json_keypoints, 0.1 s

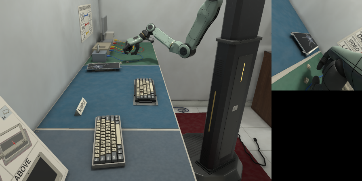R 611 292 67, 30 16 -94, 16 96 22, 11, tips 22 35 128, 23 78 131, 8 52 90, -13 48 79. Base. Camera -861 1119 505, 78 -47 -41, -52 -86 0
{"arm": {"points": [575.6, 271.8, 180.1, 609.0, 276.6, 63.9, 613.9, 306.4, 70.6], "thumb": [22.1, 35.1, 128.4], "index": [23.2, 77.9, 130.6], "middle": [8.2, 52.4, 89.7], "ring": [-13.5, 47.9, 79.2]}, "base": [0.0, 0.0, 0.000]}

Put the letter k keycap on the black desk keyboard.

{"arm": {"points": [580.3, 274.5, 177.3, 611.2, 278.1, 60.4, 616.1, 307.6, 66.6], "thumb": [22.2, 35.2, 129.2], "index": [23.3, 77.4, 130.7], "middle": [8.2, 52.7, 90.0], "ring": [-13.5, 48.2, 79.2]}}
